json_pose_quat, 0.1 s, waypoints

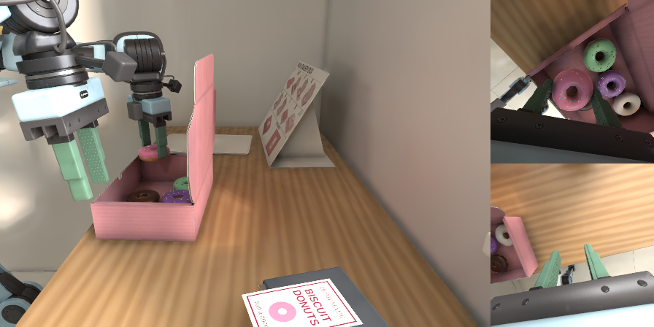R 529 -314 190, 14 0 -99, -5 -100 0, 40. L 519 67 110, 3 2 -100, 65 -76 0, 64. Base. Camera 714 -726 368, 2 94 -35, 100 -2 0
{"right": {"position": [0.529, -0.314, 0.190], "rotation": [0.001, 0.997, -0.026, 0.070], "gripper": 0.040}, "left": {"position": [0.519, 0.067, 0.110], "rotation": [0.004, -0.937, -0.348, -0.016], "gripper": 0.064}, "base": [0.000, 0.000, 0.000]}

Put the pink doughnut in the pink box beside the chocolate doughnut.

{"right": {"rotation": [0.001, 0.998, -0.027, 0.065]}, "left": {"position": [0.519, 0.068, 0.096], "gripper": 0.063}, "base": [0.000, 0.000, -0.001]}
